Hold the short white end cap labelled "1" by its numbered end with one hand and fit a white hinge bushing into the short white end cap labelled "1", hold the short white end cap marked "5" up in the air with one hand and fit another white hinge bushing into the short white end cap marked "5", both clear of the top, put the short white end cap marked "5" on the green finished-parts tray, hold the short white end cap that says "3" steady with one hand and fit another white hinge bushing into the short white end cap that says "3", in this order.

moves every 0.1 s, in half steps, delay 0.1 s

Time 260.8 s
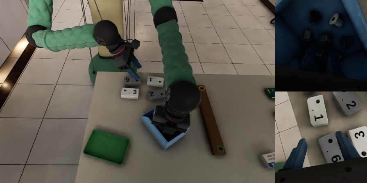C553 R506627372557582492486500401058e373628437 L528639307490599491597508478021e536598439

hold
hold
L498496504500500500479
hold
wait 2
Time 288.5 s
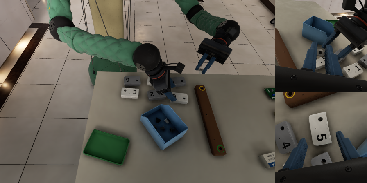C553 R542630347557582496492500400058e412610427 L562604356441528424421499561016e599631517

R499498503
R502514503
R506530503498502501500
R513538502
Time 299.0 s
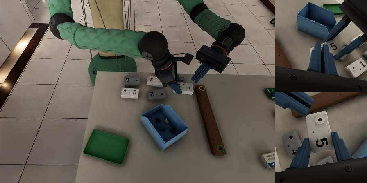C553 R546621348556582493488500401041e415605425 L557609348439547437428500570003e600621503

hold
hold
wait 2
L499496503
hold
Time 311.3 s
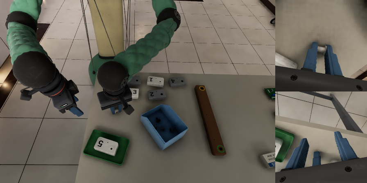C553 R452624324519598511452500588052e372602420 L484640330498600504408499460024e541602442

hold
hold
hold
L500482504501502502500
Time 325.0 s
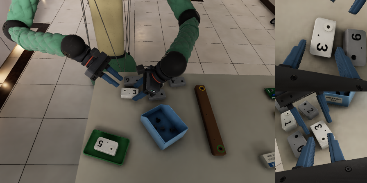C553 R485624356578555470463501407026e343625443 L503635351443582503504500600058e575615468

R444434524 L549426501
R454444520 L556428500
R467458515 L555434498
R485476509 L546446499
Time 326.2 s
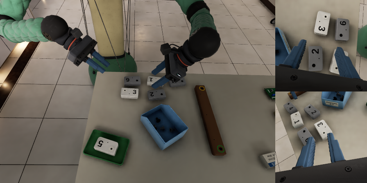C553 R474610360578555470463501407026e332620444 L519614351443582503504500600058e584604467

R499498503
hold
hold
hold
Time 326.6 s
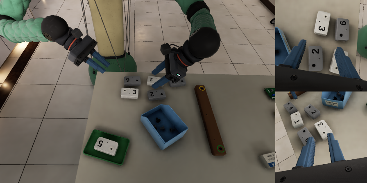C553 R474611360578555470463501407026e332620444 L519614351443582503504500600058e584604467

hold
hold
hold
hold
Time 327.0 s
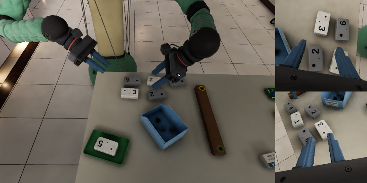C553 R474611360578555470463501407026e332620444 L519614351443582503504500600058e584604467

done
